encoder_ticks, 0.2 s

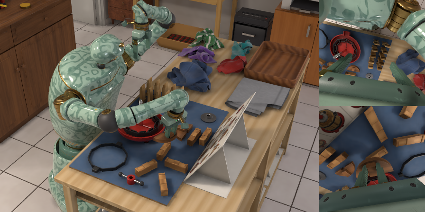R joints 127 22 -89 69 -116 132 24, 610 -126 131, -18 8 -98, -37 -93 -1, 24. L joints 160 38 -70 110 -94 152 -149, 311 158 330, 0 0 -100, 0 100 0, 110. Torso joints 117. Base. Camera 1235 -1454 1297, -37 73 -57, 89 46 1
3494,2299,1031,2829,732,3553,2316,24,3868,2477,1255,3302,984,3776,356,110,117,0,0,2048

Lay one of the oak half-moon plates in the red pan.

3476,2363,1083,2946,734,3552,2484,0,3869,2477,1254,3302,983,3776,354,110,117,0,0,2048
